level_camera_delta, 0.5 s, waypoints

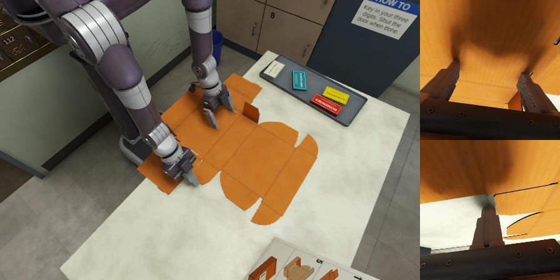R -61 702 251, 43 84 -34, 62 0 79, 0. L 41 700 515, 30 92 -23, 62 0 79, 94. Base. Camera 1519, -1 86 51, 100 1 0

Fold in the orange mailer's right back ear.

R508476509500500500500 L500510500500500500501 B500500500
